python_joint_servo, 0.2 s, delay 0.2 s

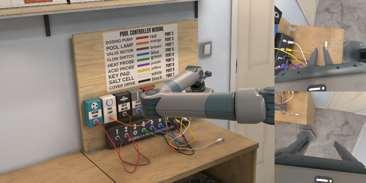R joints -9 135 43 93 -41 108 -147, 424 -378 560, 0 0 -100, 0 -100 0, 128. L joints 83 36 -80 109 87 -71 -3, 604 47 151, 12 -43 -90, -96 -27 0, 23. Torso joints 667. Base. Camera -643 1184 783, 82 -49 -29, -53 -85 -5
right.servo_j([-0.164, 2.350, 0.743, 1.628, -0.722, 1.888, -2.566])
right.gripper.move(0.128)
left.servo_j([1.449, 0.629, -1.396, 1.896, 1.524, -1.239, -0.048])
left.gripper.move(0.023)
torso.move(0.667)
base.move(0.000, 0.000, 0.000)

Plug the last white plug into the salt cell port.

right.servo_j([-0.164, 2.350, 0.743, 1.627, -0.722, 1.889, -2.566])
left.servo_j([1.435, 0.634, -1.412, 1.889, 1.619, -1.259, -0.320])
